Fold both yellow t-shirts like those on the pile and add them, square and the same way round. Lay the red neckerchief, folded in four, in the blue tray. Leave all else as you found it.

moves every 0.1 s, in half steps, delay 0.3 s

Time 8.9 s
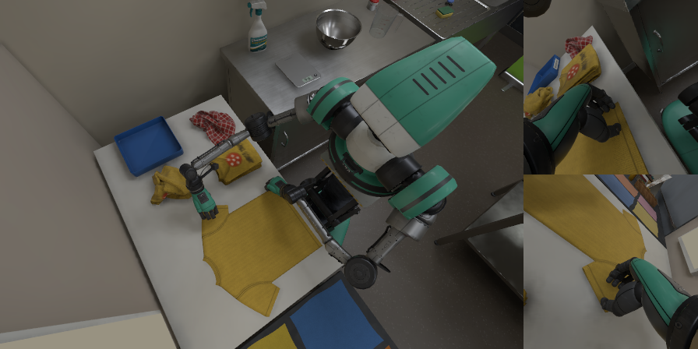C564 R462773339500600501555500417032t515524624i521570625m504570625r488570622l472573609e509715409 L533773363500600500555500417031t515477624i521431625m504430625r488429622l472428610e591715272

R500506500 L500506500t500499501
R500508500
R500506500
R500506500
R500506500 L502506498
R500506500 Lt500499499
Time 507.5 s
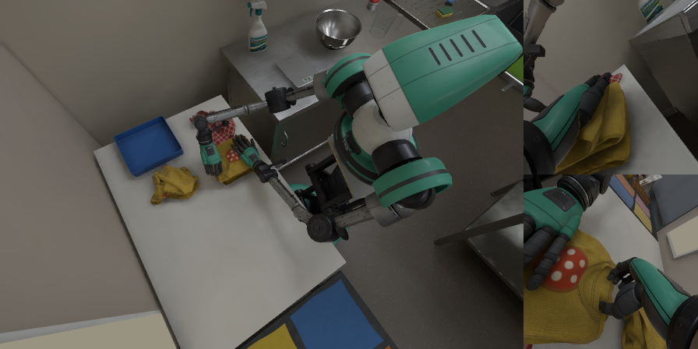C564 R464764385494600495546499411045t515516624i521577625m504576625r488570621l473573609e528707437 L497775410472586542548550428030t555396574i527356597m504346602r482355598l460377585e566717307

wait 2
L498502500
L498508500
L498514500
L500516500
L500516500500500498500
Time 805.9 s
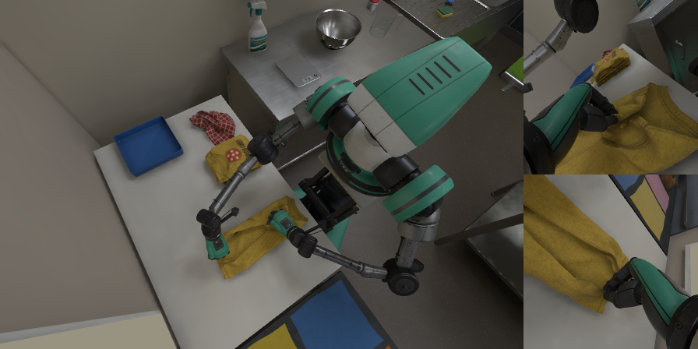C564 R474770297478597510551520416000t514538625i521549625m504549626r488547622l472549609e513713382 L531765329481595525557532424000t514460625i522449626m504449626r487453622l473451609e630732269

R502504496488500492500i500510499m500510500r501508500l501509499 L502502498484500489500t501514500i500487499m500489500r501492500
R502504496488500492500r500506500l501505499 L502502496484500489500t500506500i500494499r501494500l501496499
R504504496490500492500r500504500 L504504496486500488500t500501500i500499500m500497500
R504504494492500492500 L506504494486500490500
R504502492492500492500 L506502492488500492500
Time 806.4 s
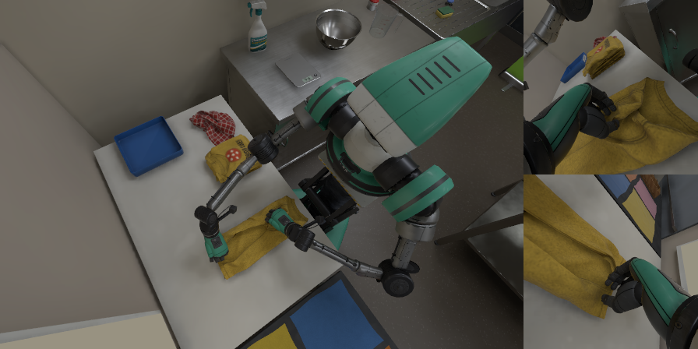C564 R474772296485599500551508414021t515528625i521565626m504564625r488562621l472567609e514715383 L531766328491599512560515421023t515472624i521434625m504436625r488438621l472433610e624730269

R506500490496500494500 L508502490490500492500
R506502490500500496500 L510502488492500494500
R506500488 L510500488
R506500488502500498500 L510500486
R506498488502500498500 L512500486500500498500
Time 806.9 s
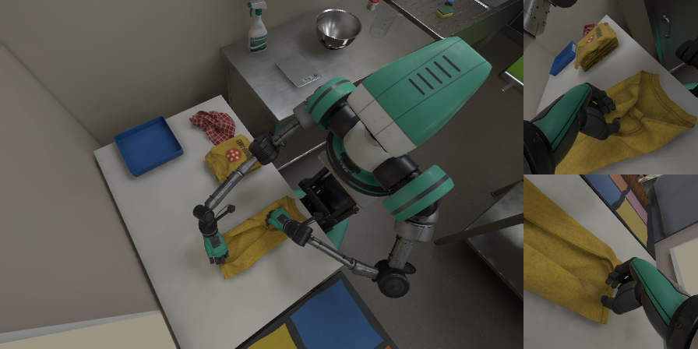C564 R476773294492599494551499414023t516528625i521566626m504566626r488566621l472568609e515714381 L533767325499600501561501421023t515472624i521434626m504434625r488434622l472432609e621729268

R508498486502500496500 L511498484
R506498488 L511498484
R506496488502500498500 L512500486
R506492488502500498500 L512496488
R506486488502500498500 L510488488
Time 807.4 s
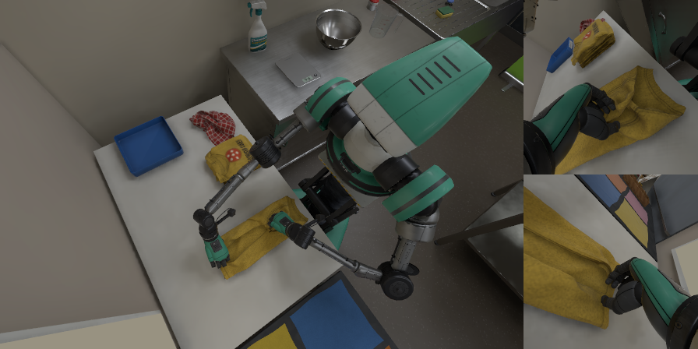C564 R478773291495600496551499414023t516528625i521566626m504566626r488566621l472568609e516711376 L536767321500600500561499420023t515472624i521434626m504434625r488434622l472432609e625728266

R504476492 L508478490
R502470496500500498500 L506470492
R502464500 L504462494
R500460500500502500500 L502460496
R498472504502506500500 L494464488500494500500
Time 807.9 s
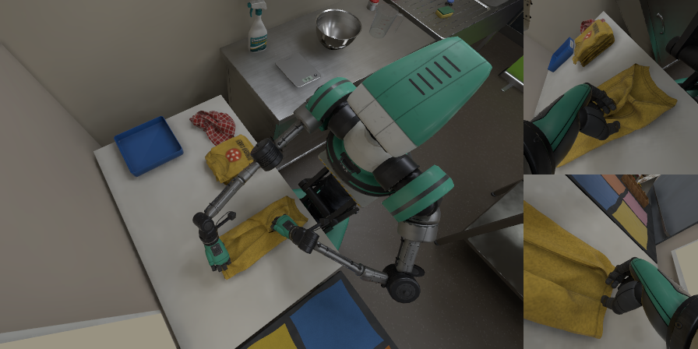C564 R479769288496600497552500414023t516528625i521566626m504566626r488566621l472568609e516708373 L539764318500600500561500421023t515472624i521434626m504434625r488434622l472432609e627725264

R494484508502512498500 L487470478500490500500
R492488514502522496500 L477470465500482500500
R491486516500528496500 L469468455500476500500
R491488518500530496500 L462474453500472500500
R491492518502528496500e491516538 L457484455500472500500
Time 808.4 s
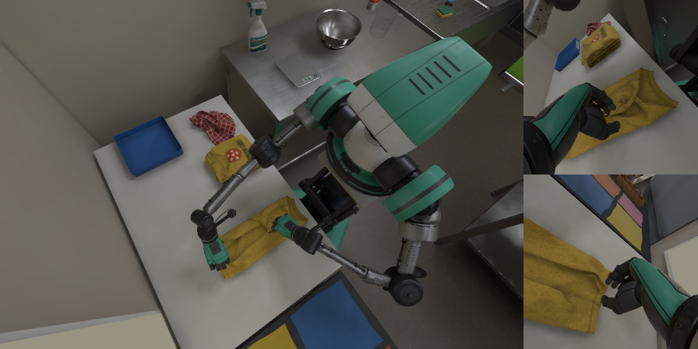C564 R478762289497600498548500412023t516528625i521566626m504566626r488566621l472568609e514709376 L538756315500600500563500423023t515472624i521434626m504434625r488434622l472432609e626723262

R491494516500528496500 L451494458502472500500
R490496514500528496500 L447498456504470500500
R490498514500526494500 L445500456504470500500
R490496512500526494500 L443502458502470500500
R492498512500526494500 L443504458502470500500
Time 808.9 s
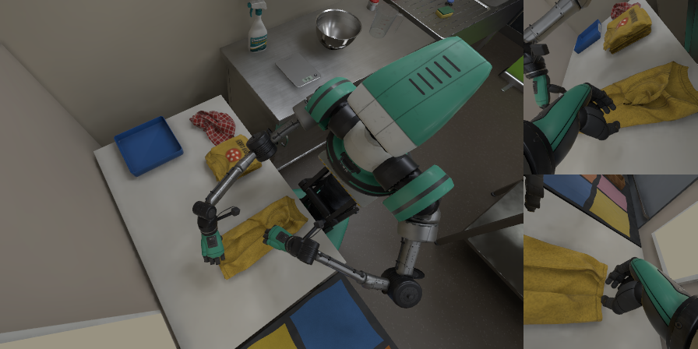C564 R475759294500600499520499402023t516528625i521566626m504566626r488566621l472569609e512716388 L526750302501600501582500442023t515472624i521434626m504434625r488434622l472432609e622721261

R492498512500526496500 L441504458502468500500
R492500512498526496500 L439504460504468500500
R492500514498526496500 L439502462504470500500
R492500514500526494500 L439506464502470500500
R492502512500528494500 L439510466502470502500
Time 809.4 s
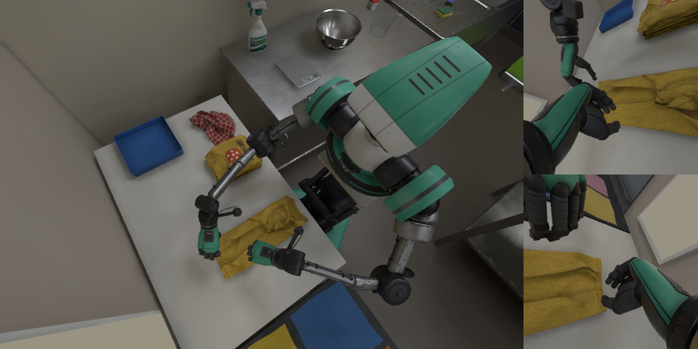C564 R473759297505600499496499400023t516528625i521566626m504566626r488566621l472569609e512719394 L511751291501600505595501468023t515472624i521434626m504434625r488434622l472432609e612722264

R492506510498528496500 L439518468502470504500
R492508512496526496500 L439524470502470504500
R494508512496524496500 L443526476500472502500
R494510510498522498500 L451526482500476502500
R496508506500516498500 L464522487500482502500
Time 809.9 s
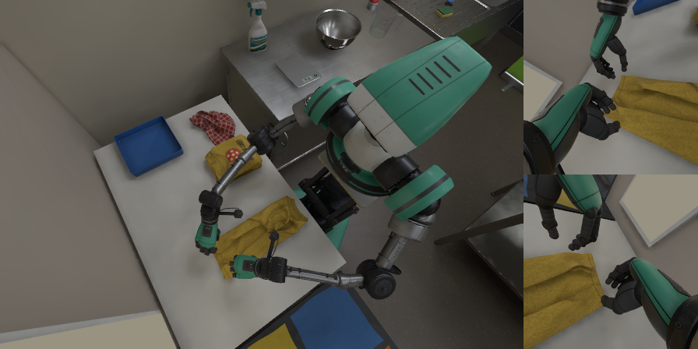C564 R471760300509600496471499404023t516528625i521566626m504566626r488566621l472569609e513723399 L494754281498600509600502494023t515472624i521434626m504434625r488434622l472432609e601722269

R498506504500510498500 L474516491500488502500
R500502502 L486506494
R500500502500502500500
hold
hold
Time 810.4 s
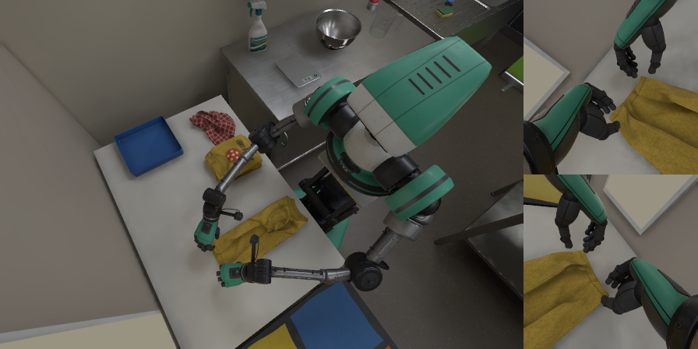C564 R469762302510599493457498410023t516528625i521566626m504566626r488566621l472568609e514725401 L484759277496599510599502511023t515472624i521434626m504434625r488434622l472432609e594721273

R500502494502500500500t499498500i500502500m500502500r500502500l500502500 L496502498500498498500t500502500i500497500m500498500r500497500l500497500
R498504488506502500500t499494500i500506500m500506500r500506500l500506500 L488504496500498494500t500506500i500494500m500494500r500494500l500493500
R493508480508502498500r500506500 L480508495500498492500l500494500
R491512478510504498500t500496500 L478512495500498490500
R493514480512504498500 L478514495498498488500
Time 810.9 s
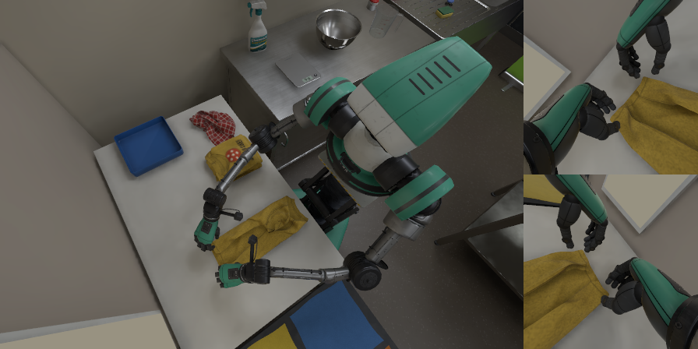C564 R469762301510599494456499410026t515527625i521567626m504567626r488567621l472570609e514724399 L483760277497599510599502512026t515473624i521433626m504433625r488432622l472430609e592721274

R495516484514504498500 L482516497498498488500
R496516488512504498500 L488516498498496488500
R498516492510504498500 L494516500500496490500
R500518496506502500500 L498516500500498494500
R500518500 L500520500
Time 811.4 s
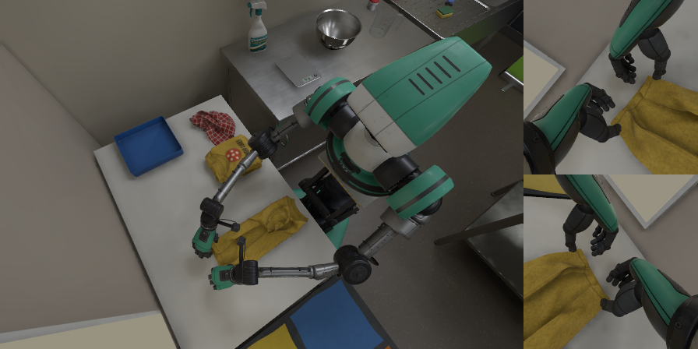C564 R468766297513599504454510412035t515522625i521572626m504572626r488573621l472574609e514719389 L478764276507599510599492514035t515478624i521429626m504428625r488428622l472425609e583716279

R502520502 L500520500
R502518500 L500518500
R500514500 L500514500
R500508500 L500510500
R500504500
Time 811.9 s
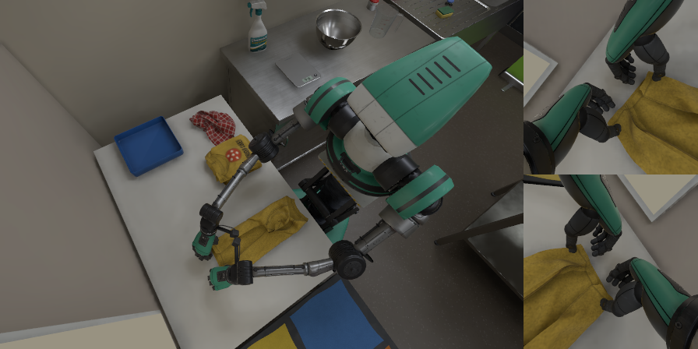C564 R468771296514599508453513413035t515522625i521572626m504572626r488573621l472574609e515719387 L478768275511599510598488515035t515478624i521429626m504428625r488428622l472425609e581715281

hold
hold
hold
hold
R500500500 L502502500
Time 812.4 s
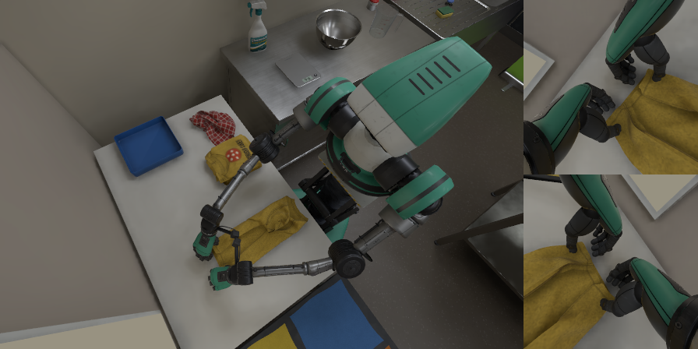C564 R468773296513599508453513413035t515522625i521572626m504572626r488573621l472574609e515719387 L478770275511599509598488515035t515478624i521429626m504428625r488428622l472425609e581716282

R500504500 L502504500
R502506500 L500506500
R502506502 L500506502
R500504502 L500506502
R500506502 L502506502
hold
L502506500i500499500m500499501
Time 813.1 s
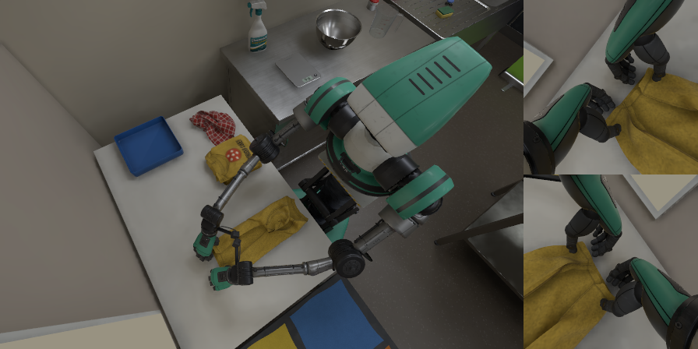C564 R468774296513599508453513413035t515522625i521572626m504572626r488573621l472574609e515720387 L478772275511599510598488515035t515478624i521429626m504428625r488428622l472425609e581716282

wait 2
Rm500501500
Lm500498502
R500504500 L502506500
R500506500
L502508500
hold
Lm500497501
R500506500t501500500
Rt501500499
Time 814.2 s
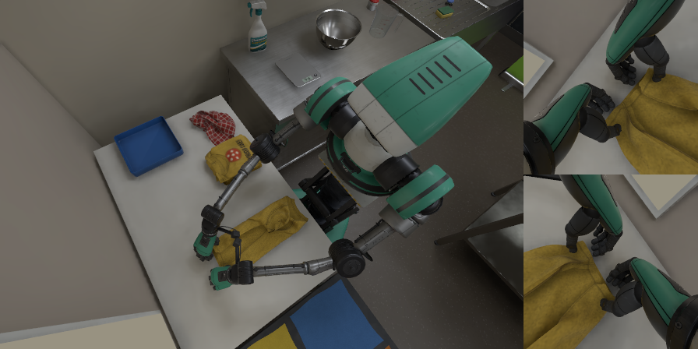C564 R468775296513599507453513413035t515522624i521572626m504571625r488573621l472574609e516720387 L478772276510599509598489515035t515478624i521428625m504429625r488428622l472425609e581716282

hold
Ri499501499 L502508500
Rm501502501 Lm500496502
Rt500501500i500497500m500499501r500498500l500497500 Lt500497500i500503500m500500501r500503500l500503500
R502506502500500500500t500503501i500497501m500497501r500495500l500495500 L504508500500500500500t500495500i500505500m500504501r500505500l500505500
R504506504498500500500i500497501m500496501l500494500 L506508500500500502500t500495500i500505500r500505500l500505500
R504506506496500500500t500504500i500495500m500496500r500495500l500495500 L508508500500500502500t500495500i500505500m500505500r500505500l500505500
R504506506t500505500i500494500m500495500r500495500l500495500 L508508502500500502500t500496500i500505500m500504500r500505500l500505500
R504504506498500500500t500505500i500494500m500496500r500495500l500495500 L508506502500500502500t500496500i500505500m500504500r500505500l500505500
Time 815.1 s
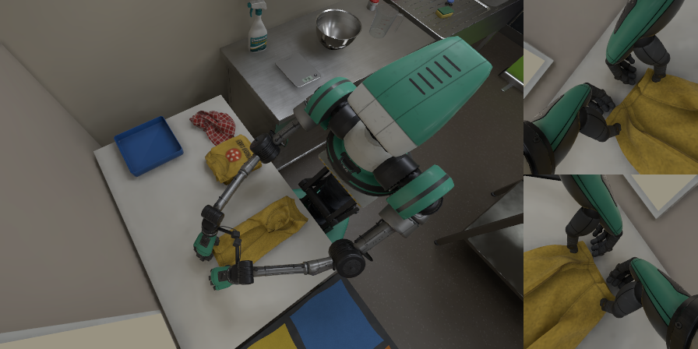C564 R468775296512599507453512413032t515523624i521570626m504569625r488569621l472570609e516721388 L478772276509599509598490515029t515475624i521432625m504431625r488432622l472429609e582717282

R504504506i500494500m500496500r500495500l500495500 L508506502t500496500i500505500m500504501r500505500l500505500
R502506506t500505500i500494500m500495500r500495500l501495500 L508506500t500496500i500506500m500504501r500505500l500505500
R502506506t500504500i500494499r500495500l501495500 L508508502t500495500i500506500m500504500r500505500l500505500
R504506506t500504500i500493499m500495500r500495500l500495500 L508508502t500495500i500506500m500505500r500505500l500505500
R504506506t500505500i500494500m500495500r500495500l500495500 L508508502t500495500i500507500m500505500r500505500l500505500
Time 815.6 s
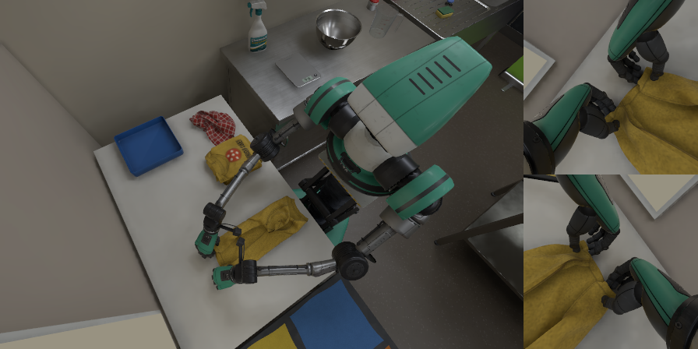C564 R469775298512599505453510412018t515529624i521561626m504562625r488561621l472562609e516723390 L479772276507599508599492515015t515469624i521439626m504439625r488440622l472437609e585719280

R502506506t501504500i500495500m500495500r500495500l500495500 L508508500t500495500i500507499m500505500r500505500l501505500
R502506506t501505500i500494500m500495500r500495500l500495500 L508508500t500494500i500509498m500505500r500506500l501505500
R502508506t500505500i500493499m500495500r500495500l500495500 L508510500t500494500m500505500r500506500l500505500
R504508508t500505500i500493498m500495500r500495500l500496500 L508510500t500498499i499504498m500506499l500505500
Rt500506500m500494500r500496500 L508510500i499503499m500506499
